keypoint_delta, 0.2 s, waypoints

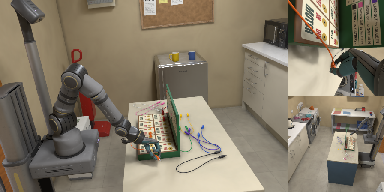R -4 697 962, 31 84 -44, 83 -2 55, 1, tips 13 31 104, 14 51 105, 5 38 53. Base. Camera 756, -3 37 93, 100 9 0

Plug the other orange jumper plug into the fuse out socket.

R496427519517497505512491495t501515493i502485494m500500500 B500500500
